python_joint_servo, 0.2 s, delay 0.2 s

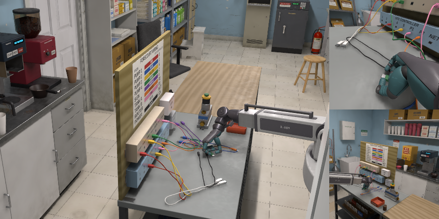R joints 24 81 77 44 -85 -55, 577 -73 10, -29 37 -88, 81 58 -3, 9, tips 17 28 104, 18 67 105, 6 37 87, -9 31 78, -18 32 70. Torso joints 628. Base. Camera 367 1699 1028, 24 -89 -40, -96 -27 2
arm.servo_j([0.417, 1.416, 0.077, 0.768, -1.484, -0.964])
arm.gripper.move(0.009)
arm.move_thumb(0.017, 0.028, 0.104)
arm.move_index(0.018, 0.067, 0.105)
arm.move_middle(0.006, 0.037, 0.087)
arm.move_ring(-0.009, 0.031, 0.078)
arm.move_little(-0.018, 0.032, 0.070)
torso.move(0.628)
base.move(0.000, 0.000, 0.000)

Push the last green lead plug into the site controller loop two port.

arm.servo_j([0.419, 1.397, 0.079, 0.770, -1.472, -0.978])
arm.gripper.move(0.006)
arm.move_thumb(0.017, 0.029, 0.104)
arm.move_index(0.017, 0.065, 0.105)
arm.move_little(-0.018, 0.033, 0.070)
